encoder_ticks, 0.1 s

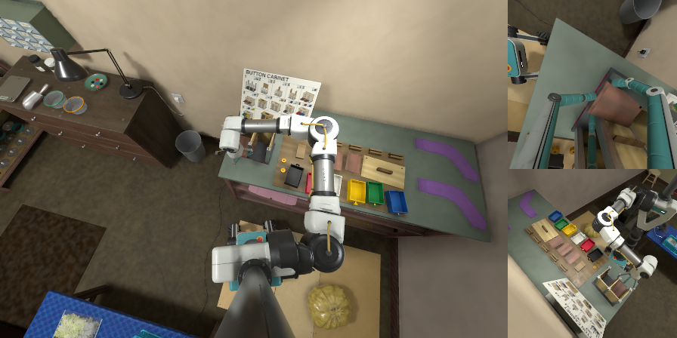R joints 99 17 -104 94 -99 79 -79, 538 32 66, 20 -8 -98, 90 -38 21, 57, tips 0 4 195, 44 25 200, -44 24 199. Torso joints 329. Base. Camera 98 -8 1030, 35 -3 -94, -9 -100 0
3170,2242,861,3117,926,2947,1154,57,0,4,195,44,25,200,-44,24,199,329,0,0,2048

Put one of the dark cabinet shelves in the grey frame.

3171,2242,861,3118,925,2946,1155,41,0,6,195,25,21,198,-26,21,197,329,0,0,2048
